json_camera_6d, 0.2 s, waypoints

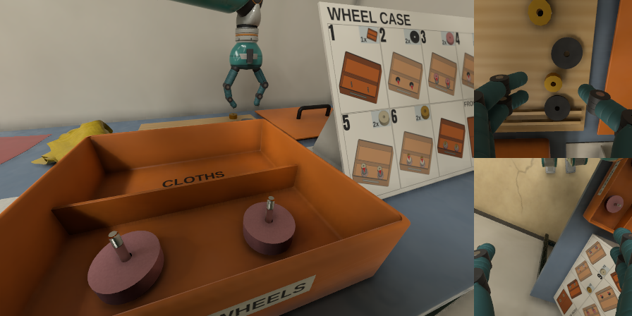R 189 -117 -88, 0 87 50, -71 -35 61, 126, tips 0 -75 146, 12 74 147, -12 74 147. L 24 -170 526, -1 87 49, 98 -10 19, 55, tips 0 37 145, 12 -36 147, -12 -35 147. Base. Head 45 30. Camera 197, 0 -87 -50
{"right": {"position": [0.189, -0.117, -0.088], "rotation": [-0.708, 0.353, -0.611, -0.706, -0.353, 0.614], "gripper": 0.126, "thumb": [0.000, -0.075, 0.146], "index": [0.012, 0.074, 0.147], "middle": [-0.012, 0.074, 0.147]}, "left": {"position": [0.024, -0.170, 0.526], "rotation": [-0.211, -0.483, 0.850, 0.977, -0.100, 0.186], "gripper": 0.055, "thumb": [0.000, 0.037, 0.145], "index": [0.012, -0.036, 0.147], "middle": [-0.012, -0.035, 0.147]}, "base": [0.000, 0.000, 0.000], "head": [0.786, 0.523]}

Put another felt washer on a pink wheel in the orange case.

{"right": {"position": [0.189, -0.117, -0.088], "rotation": [-0.708, 0.352, -0.612, -0.706, -0.353, 0.614], "gripper": 0.126, "thumb": [0.000, -0.075, 0.146], "index": [0.012, 0.074, 0.147], "middle": [-0.012, 0.074, 0.147]}, "left": {"position": [0.032, -0.171, 0.545], "rotation": [-0.236, -0.486, 0.842, 0.972, -0.118, 0.205], "gripper": 0.055, "thumb": [0.000, 0.037, 0.146], "index": [0.012, -0.036, 0.147], "middle": [-0.012, -0.035, 0.147]}, "base": [0.000, 0.000, 0.000], "head": [0.786, 0.523]}
